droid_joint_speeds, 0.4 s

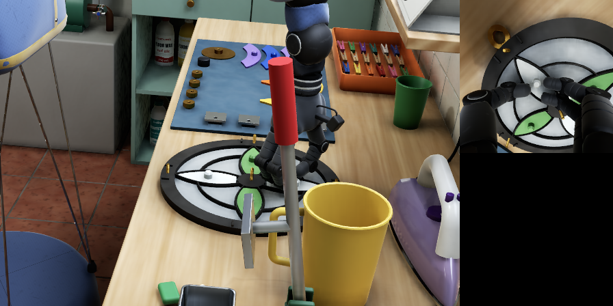R joints 114 45 -127 96 -68 14 -96, 800 -381 859, 0 1 -100, -57 -82 0, 18, tips 0 -21 158, 15 21 160, -15 19 160. Torso joints 613. Base. Camera 869 -1579 1522, -14 88 -46, 98 19 7

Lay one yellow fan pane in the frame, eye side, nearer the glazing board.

[0.07, -0.03, 0.09, 0.07, -0.11, 0.05, 0.21, 0.87, 0.000, 0.000, 0.000, 0.000, 0.000, 0.000, 0.000, 0.000, 0.000, 0.000, 0.000, 0.000, 0.000]
